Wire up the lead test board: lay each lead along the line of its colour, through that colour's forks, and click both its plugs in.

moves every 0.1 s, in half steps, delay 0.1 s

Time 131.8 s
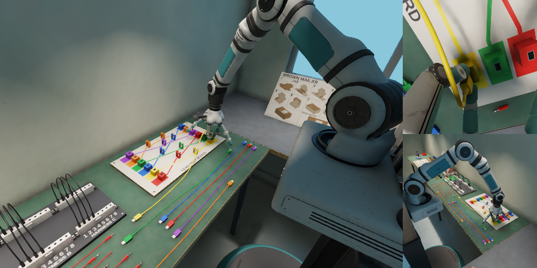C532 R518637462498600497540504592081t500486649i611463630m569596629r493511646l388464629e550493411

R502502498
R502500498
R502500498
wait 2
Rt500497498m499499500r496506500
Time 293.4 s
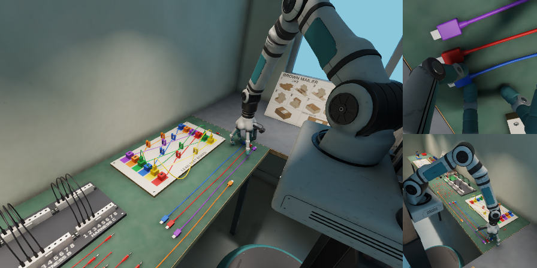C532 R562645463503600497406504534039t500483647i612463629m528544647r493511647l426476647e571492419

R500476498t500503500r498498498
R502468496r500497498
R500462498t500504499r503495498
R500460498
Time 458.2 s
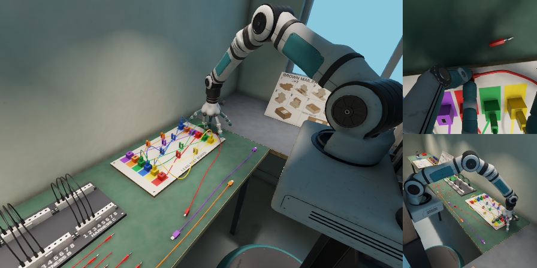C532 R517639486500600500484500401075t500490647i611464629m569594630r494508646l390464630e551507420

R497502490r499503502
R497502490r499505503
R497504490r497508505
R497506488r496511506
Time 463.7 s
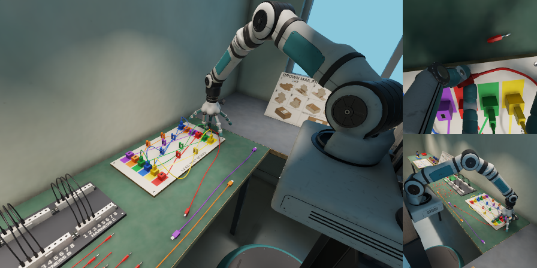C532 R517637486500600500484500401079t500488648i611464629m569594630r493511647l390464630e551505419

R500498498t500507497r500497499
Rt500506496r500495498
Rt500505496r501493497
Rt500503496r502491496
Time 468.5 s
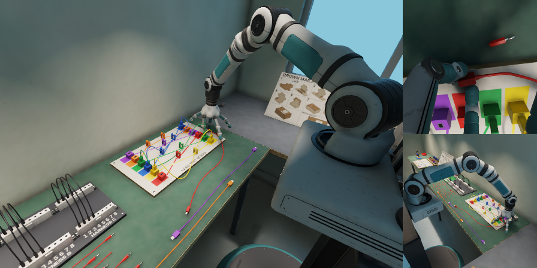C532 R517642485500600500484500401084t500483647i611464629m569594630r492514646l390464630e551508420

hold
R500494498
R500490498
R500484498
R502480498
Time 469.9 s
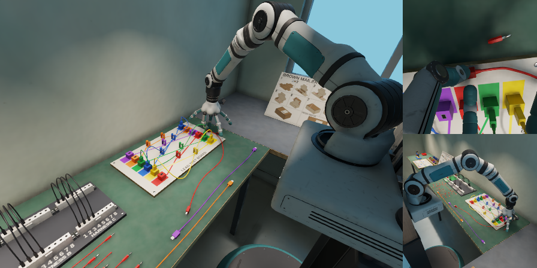C532 R517637486500600500484500401081t500488647i611464629m569594630r491514646l390464630e551505419

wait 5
Rr503495500
hold
Rr503495500
hold
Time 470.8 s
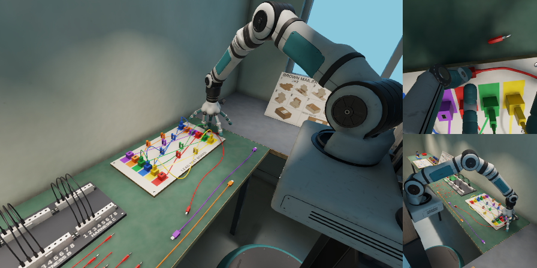C532 R517637486500600500484500401077t500490646i611464629m569594630r492511647l390464630e551505419

hold
hold
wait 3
R506500499500504500500
R512504499500508500500
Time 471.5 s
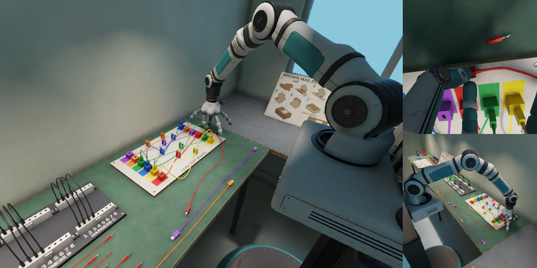C532 R517637486500600500484500401075t500490646i611464629m569594630r494508647l390464630e551505419

R510506499
R504506498
R500504498
R500502498
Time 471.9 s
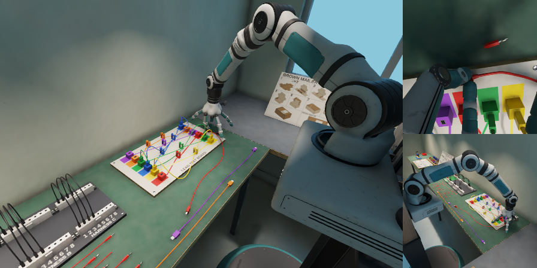C532 R519639486500600500481500402075t500490646i611464629m569594630r494508647l390464630e552506420

R500502496
R499502494r499501501
R497502490r498502501
R497502490r497504502
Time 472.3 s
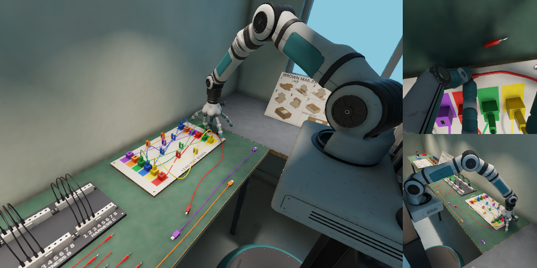C532 R518639486500600500481500402074t500490646i611464629m569594630r495506645l390464630e552506420

R497504490r496506504
R497504490r495509505
R497504488r494510506
R497506488r494511506
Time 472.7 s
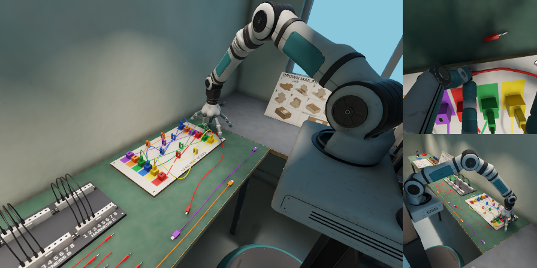C532 R517639484500600500481500402075t500490646i611464629m569594630r494508646l390464630e551506419

R497506492
R497502494r502497498
Rr504493496
R500500496r504493496
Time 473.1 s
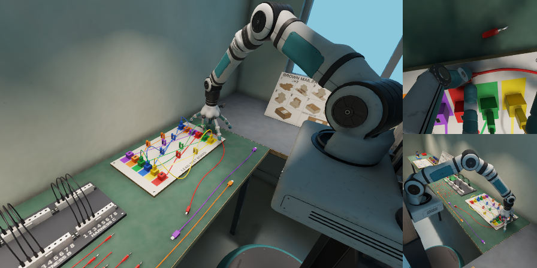C532 R517641483500600500481500402080t500490646i611464629m569594630r491514650l390464630e550506419

R500502496t500500501
hold
R500504496r502496499
Rt500501500r503495498
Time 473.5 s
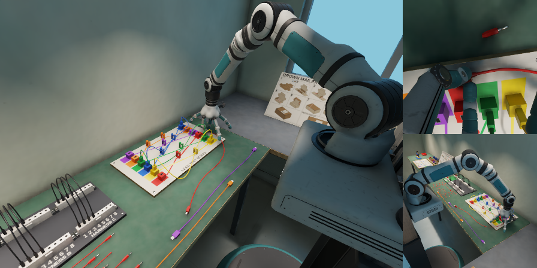C532 R517641483500600500481500402077t500490647i611464629m569594630r493510647l390464630e550506419

Rt500501499r503494497
Rr503494497
Rt500502497r503494496
Rt500503497
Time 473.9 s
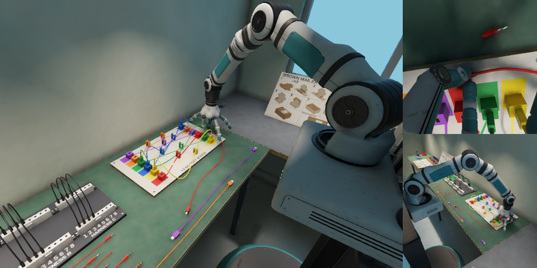C532 R517641482500600500481500402076t500489647i611464629m569594630r494508647l390464630e550506419

R500504498500500500500
R502504498
hold
hold
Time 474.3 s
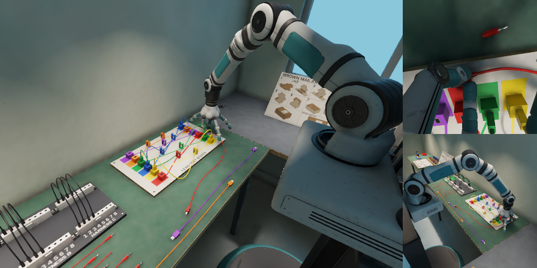C532 R516641482500600500481500402076t500489646i611464629m569594630r495508646l390464630e550506419

Rt500496500r498503500
Rt500494500r497505500
Rt500493500r496505500
Rr497504500
Rt500501500r499500500
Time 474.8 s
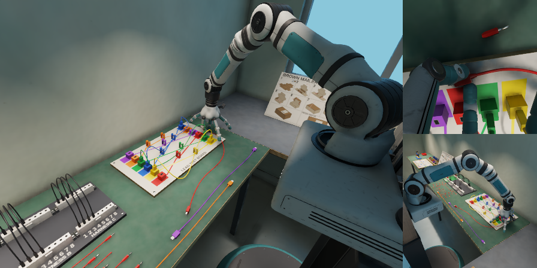C532 R517642482500600500481500402082t500484646i611464629m569594630r492511646l390464630e550506419

Rt500503501r501498501
Rt500504501r502497501
R500498498
Rt500502500r502497500
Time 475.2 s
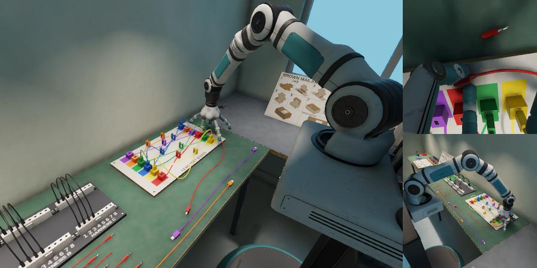C532 R517642482500600500481500402082t500485647i611464629m569594630r492511647l390464630e550506419

Rt500503499r503496498
Rt500504499r504495498
Rt500504498r504494496
hold
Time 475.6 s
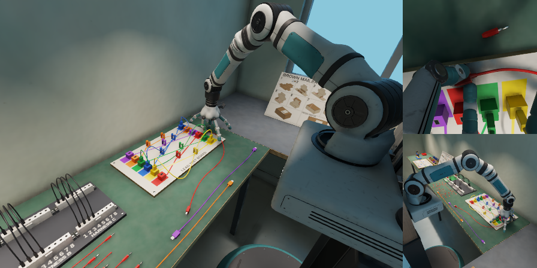C532 R517642482500600500481500402080t500486647i611464629m569594630r493511647l390464630e550506419

Rt500504497r503493495
R502502498
R502504498
R500504498
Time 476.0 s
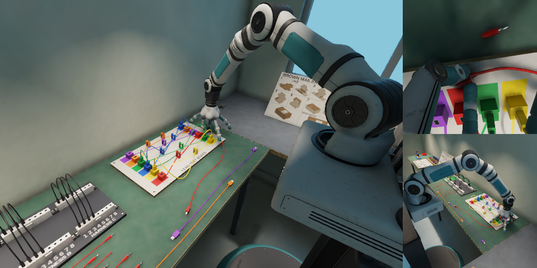C532 R517642482500600500481500402079t500486646i611464629m569594630r494509646l390464630e550506419

hold
Rt500500501r498501502
Rt500501501r497501503
Rr496501503
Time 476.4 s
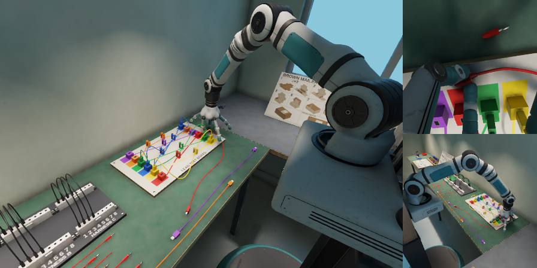C532 R517642482500600500481500402080t500485647i611464629m569594630r493510647l390464630e550507419

Rt500502500r498499501
Rt500500499r500499499
Rr501499497
Rr502499497
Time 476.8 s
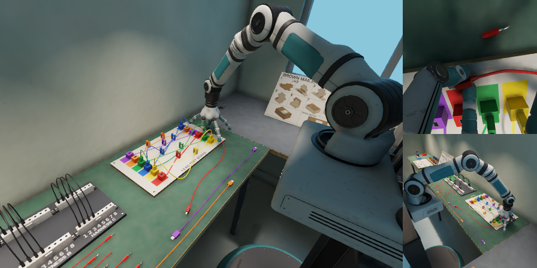C532 R516643482500600500481500402080t500486647i611464629m569594630r492510648l390464630e550507419

Rt500499499r501500499
R502496498r501500500
R502494498
Rt500501501
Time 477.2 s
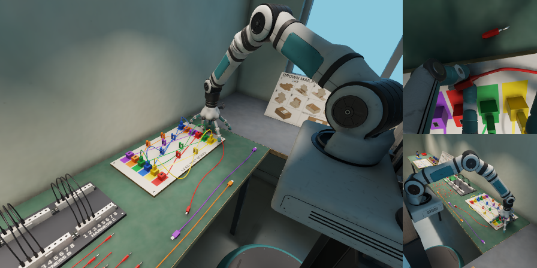C532 R517642482500600500481500402080t500485646i611464629m569594630r493510646l390464630e550507419

Rr500500501
hold
hold
hold
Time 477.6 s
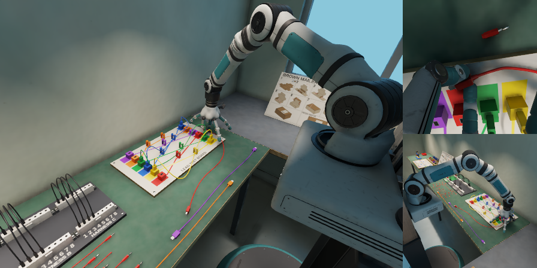C532 R517642482500600500481500402080t500486647i611464629m569594630r493510647l390464630e550506419

hold
Rt500506500r505492496
Rr506490494
Rt500508499r506490494
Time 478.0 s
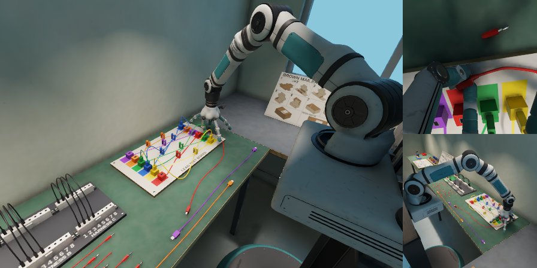C532 R517642482500600500481500402077t500487648i611464629m569594630r494509647l390464630e550506419

Rt500511496r505490493
Rt500514494
Rt500517491
Rt500518488
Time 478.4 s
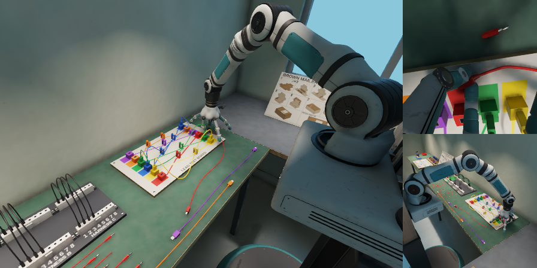C532 R517642482500600500481500402076t500490649i611464629m569594630r496510646l390464630e550506419

Rt500516489
hold
hold
R502472498
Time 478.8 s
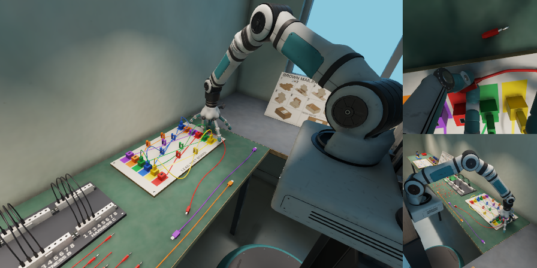C532 R517642482500600500481500402076t500495645i611464629m569594630r495515648l390464630e550506419

R504446496
R511422491
R516412484
R519404474496500502500
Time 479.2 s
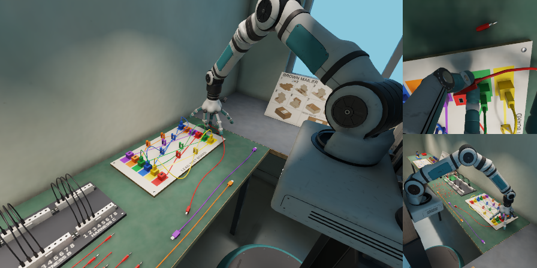C532 R518630481500600500481500402076t500495645i611464629m569594630r494515648l390464630e552499416

R520406464489500505500
R515414449483500508500
R511426435477500512500
R508432426470500515500
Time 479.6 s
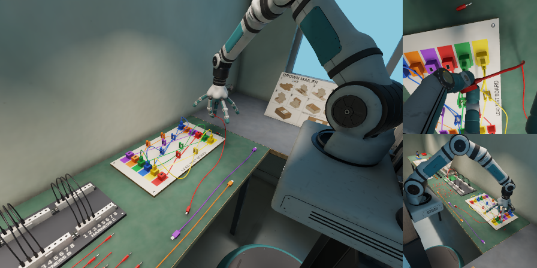C532 R521610472495600491481491402076t500495645i611464629m569594630r494515648l390464630e558483408

R508434422468500517500
R508434422468500517500
R506434422468500517500
R506436422468500517500
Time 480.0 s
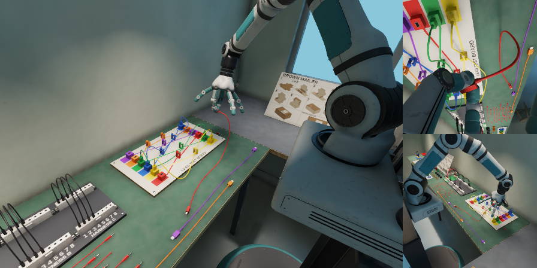C532 R522596455483594470484467407076t500495645i611464629m569594630r494515648l390464630e564474401

R506438426470500515500
R504448440474500513500
R505462454481500510500
R504480476487500505500
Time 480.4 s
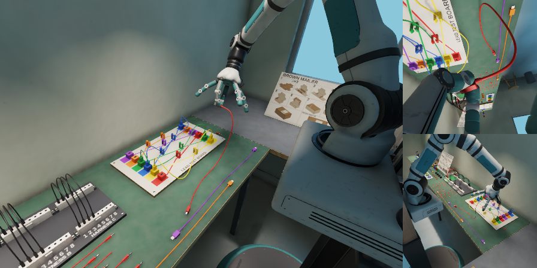C532 R523584440473584453488449415076t500495645i611464629m569594630r494515648l390464630e569468395

R503494492
R500500498
hold
hold
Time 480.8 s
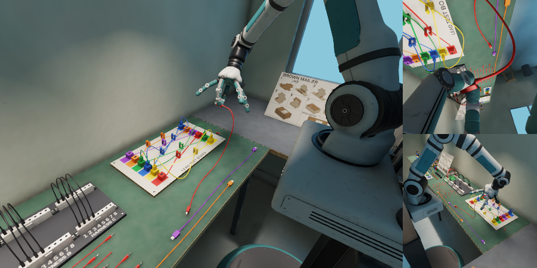C532 R523582438472582450488445417076t500495645i611464629m569594630r494515648l390464630e569467395

hold
R508504503500510496500
R515510510503520492500
R521516514503526490500
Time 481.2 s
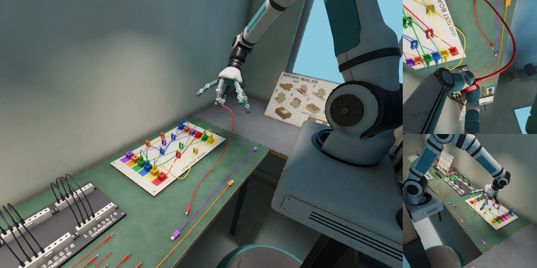C532 R524583439472583451483446418076t500495645i611464629m569594630r494515648l390464630e569467395

R523518514503530488500
R524520517503534486500
R524520517503534486500
R523520514503532486500
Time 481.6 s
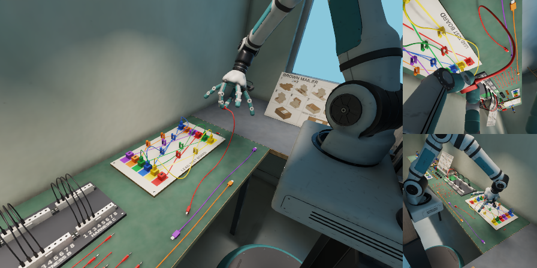C532 R529588443469586460459450423076t500495645i611464629m569594630r494515648l390464630e572467394

R522518516503532486500
R522518516503534486500
R522518516503534486500
R522518516503532486500
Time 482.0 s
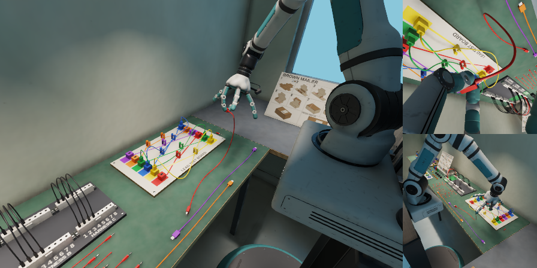C532 R533592447469590470436457436076t500495645i611464629m569594630r494515648l390464630e574466394

R522520516503532486500
R524520517503534486500
R522520516503534488500
R522518516503532488500
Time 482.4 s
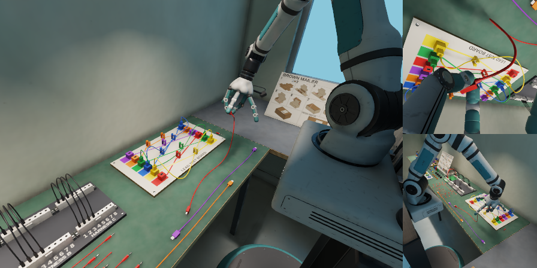C532 R538597451472594479418466454076t500495645i611464629m569594630r494515648l390464630e575466395

R523518514503532486500
R523520514503532486500
R520520516503534486500
R522520516503534486500
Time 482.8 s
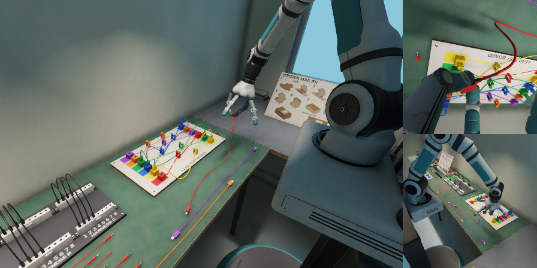C532 R543602455477597487406475475076t500495645i611464629m569594630r494515648l390464630e575467396

R522520516503532486500
R522520516503532486500
R520518518503532486500
R520520518503534486500
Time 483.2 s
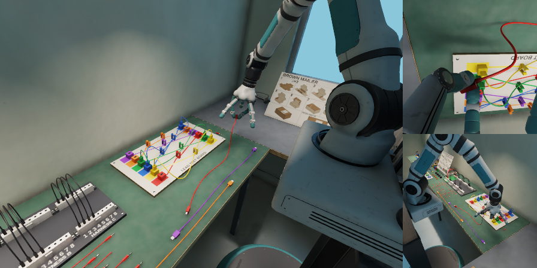C532 R548607460485599494401485500076t500495645i611464629m569594630r494515648l390464630e574468397

R522524516501534486500
R526530519503532486500
R528540521503532486500
R532560525503528488500
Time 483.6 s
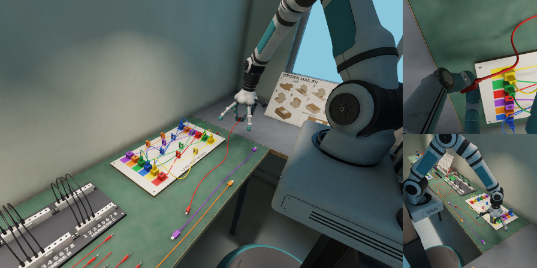C532 R553613464495600499403495524076t500495645i611464629m569594630r494515648l390464630e573471401

R536578526501520492500
R536588526500510496500
R532590523
R521578512
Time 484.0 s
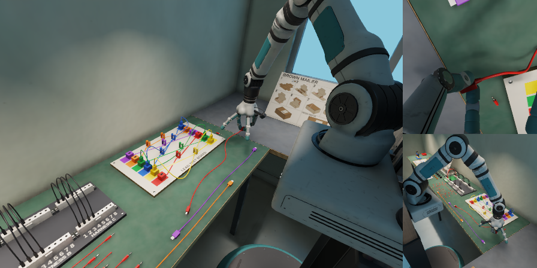C532 R561631470500600499407500536076t500495645i611464629m569594630r494515648l390464630e573482412

R510562501
R499544492
R495530487
R495512491
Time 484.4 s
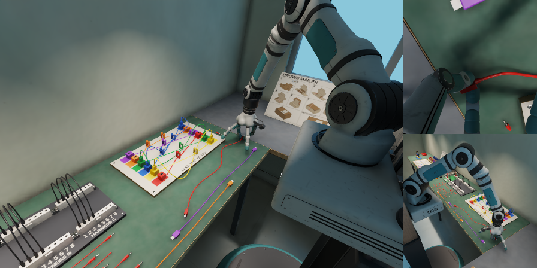C532 R562644471500600499407500536076t500495645i611464629m569594630r494515648l390464630e573493420

R498502496
hold
hold
hold
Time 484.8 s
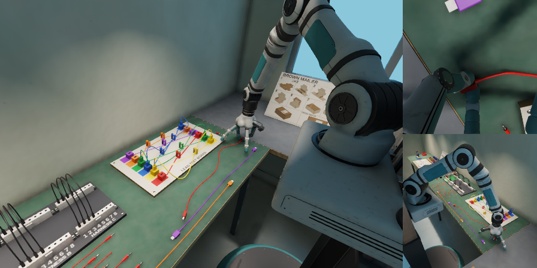C532 R562645470500600500407500536076t500495645i611464629m569594630r494515648l390464630e572494421

hold
Rt500493500r497504500
hold
Rt500493500r497504500
Rt500490501r496504500
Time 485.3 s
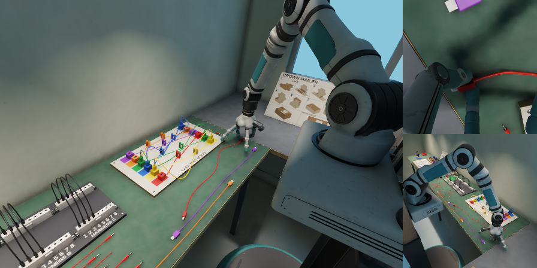C532 R562645470500600500407500536081t500490645i611464629m569594630r492517648l390464630e572494421

Rt500494502r495503500
Rr496501500
Rt500500501r497500499
Rt500501500r498500499
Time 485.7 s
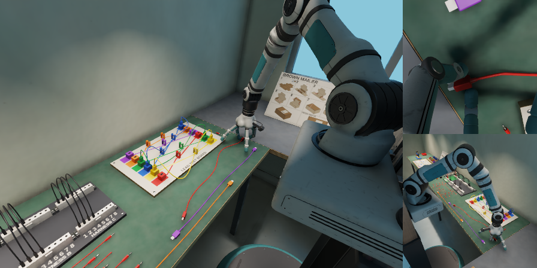C532 R562645470500600500407500536089t500483647i611464629m569594630r488520648l390464630e572494421

hold
hold
Rr499500500
hold
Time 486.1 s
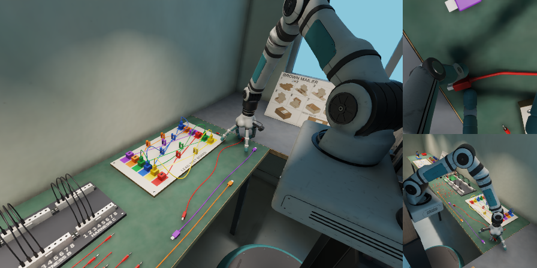C532 R562645470500600500407500536089t500484647i611464629m569594630r486520647l390464630e572494421

R500496498
R500490498
R502482496
R502476496
R500474498
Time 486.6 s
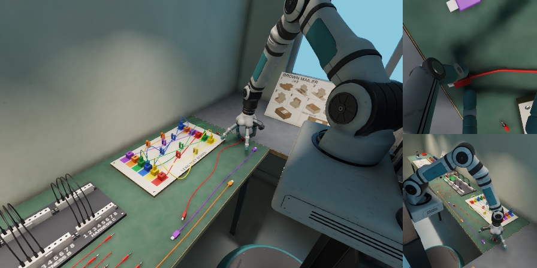C532 R562643470500600500407500536089t500484647i611464629m569594630r486520647l390464630e572493420

R500476498
R500484498
hold
hold
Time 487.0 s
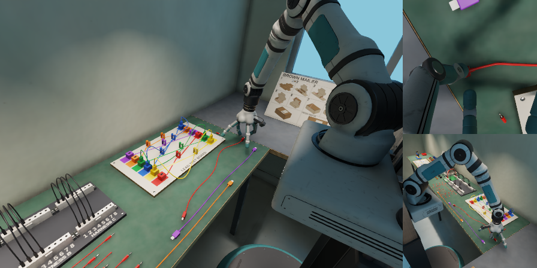C532 R562639470500600500407500536089t500484647i611464629m569594630r486520647l390464630e573489418

hold
Rt500506500
hold
Rt500505500
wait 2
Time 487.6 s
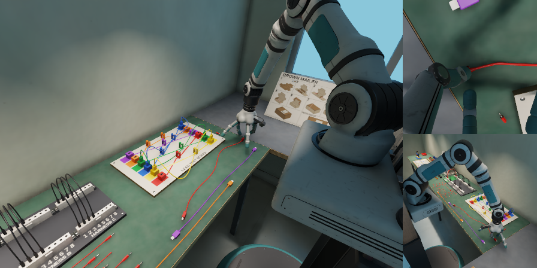C532 R562639470500600500407500536085t500489647i611464629m569594630r486520647l390464630e573490418

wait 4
Rr506492500
hold
Rr506492500
Rr505493499
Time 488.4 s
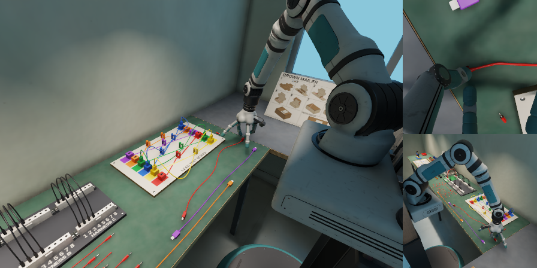C532 R562639470500600500407500536080t500490647i611464629m569594630r490514647l390464630e573490418

hold
hold
hold
hold
hold
